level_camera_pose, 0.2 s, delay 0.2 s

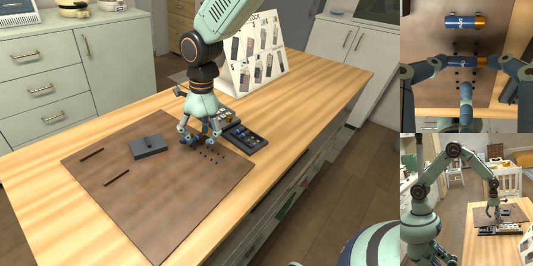R 21 415 492, 5 100 -4, 94 -3 33, 47, tips 0 -34 147, 30 20 147, -22 12 145. Base. Camera 467, 3 63 78, 100 -4 0
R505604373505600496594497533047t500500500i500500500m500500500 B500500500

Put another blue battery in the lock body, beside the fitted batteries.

R522596376503600498596498526033t500507498i493491498
